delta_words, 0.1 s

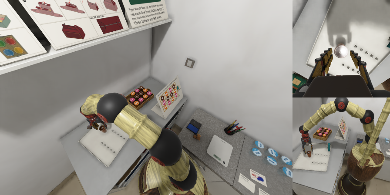R -397 830 373, 0 100 0, 100 0 2, 65. Base. Camera 1751, 0 75 66, 100 -1 0

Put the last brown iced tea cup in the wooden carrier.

R down 14 away 1 tipaway 0 B500500500
